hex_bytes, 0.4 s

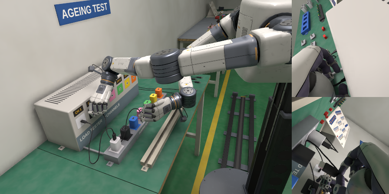R -62 460 691, -95 11 28, -29 0 -96, 0, tips 17 38 106, 19 52 108, 6 45 63, -10 42 56, -22 42 51. L -242 477 729, -11 99 0, 39 4 92, 13, tips 18 -27 106, 18 -66 108, 6 -44 74, -10 -41 65, -21 -39 59. Base. Camera 608, -3 49 87, 100 7 0

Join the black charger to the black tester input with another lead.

7A68ECA6196278F820FF58008008008008008008008008008008008008008008006C66075CB7E5808783E607EF7CA802800800800800800800800800800800800800800801802
